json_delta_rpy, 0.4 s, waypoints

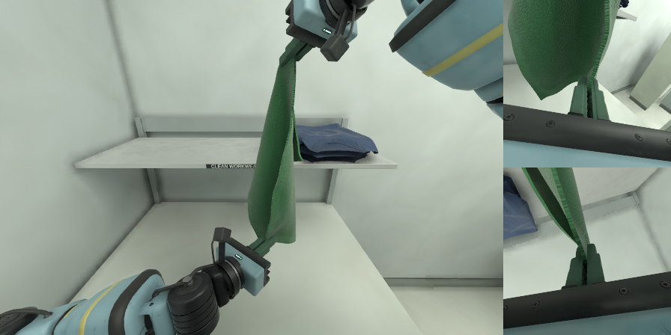R 590 -75 1507, 79 42 -45, -37 91 20, 3. L 486 -42 1108, 76 -65 -10, -65 -76 4, 3. Base. Head 0 23. Camera 145 0 1447, 92 0 -39, 0 -100 0

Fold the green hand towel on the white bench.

{"right": {"position": {"x": 6.0, "y": -13.6, "z": -10.6}, "rotation": {"roll": -0.4, "pitch": 0.1, "yaw": -12.0}, "grip": 0.00}, "left": {"position": {"x": -5.7, "y": 19.7, "z": -1.5}, "rotation": {"roll": 1.9, "pitch": 1.2, "yaw": 6.1}}}
